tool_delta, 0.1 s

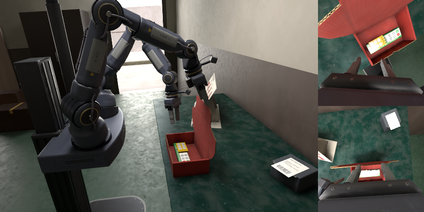R 176 296 798, 34 94 3, 9 0 -100, 60. L 58 462 949, 7 97 -23, -47 -17 -87, 59. Base. Camera 622, -2 37 93, 100 6 0

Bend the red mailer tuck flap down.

R501501499500500500500 L492480487494504471500 B500500500
